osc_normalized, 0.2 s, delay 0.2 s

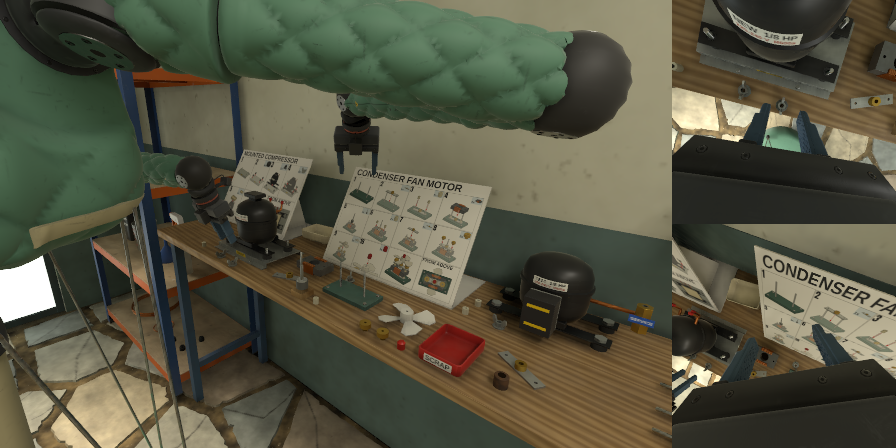R 681 -276 284, 45 18 -88, 36 -93 0, 76. L 495 44 92, 37 -7 -93, -19 -98 0, 38. Base. Camera -228 -720 459, 83 47 -31, 49 -87 0

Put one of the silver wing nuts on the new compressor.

[0.000, 0.000, 0.000, 0.000, 0.000, 0.000, -0.38, 0.006, -0.006, -0.048, 0.000, 0.000, 0.000, 0.31, 0.000, 0.000, 0.000]
